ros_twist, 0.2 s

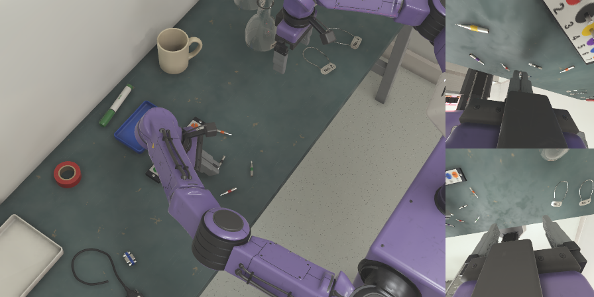R 526 -249 195, 0 0 -100, 0 -100 0, 94. L 543 41 51, -46 -35 -82, 52 -85 7, 6. Camera 67 748 1546, 28 -44 -86, -82 -57 3

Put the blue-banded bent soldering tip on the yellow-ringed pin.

right_twist: {linear: {x: 0.000, y: 0.000, z: 0.000}, angular: {x: 0.00, y: 0.00, z: 0.00}}
right_gripper: {position: 0.094}
left_twist: {linear: {x: 0.066, y: -0.015, z: 0.038}, angular: {x: 0.36, y: -1.03, z: -0.33}}
left_gripper: {position: 0.000}
